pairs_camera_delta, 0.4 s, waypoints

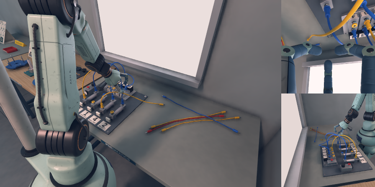R -106 -40 898, 43 44 79, -19 -81 55, 30, tips 0 -23 133, 20 12 133, -20 12 132. Base. Camera 693, -1 -80 -60

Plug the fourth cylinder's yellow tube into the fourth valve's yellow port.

position x=+56 y=+25 z=+3 rotation rx=-13.1 ry=-9.4 rz=-20.5 grip=-1 thumb thumb_x=+0 thumb_y=+0 thumb_z=+0 index index_x=+1 index_y=+0 index_z=+0 middle middle_x=+0 middle_y=+0 middle_z=+1 | base forward=+0 left=+0 turn_left=+0.0
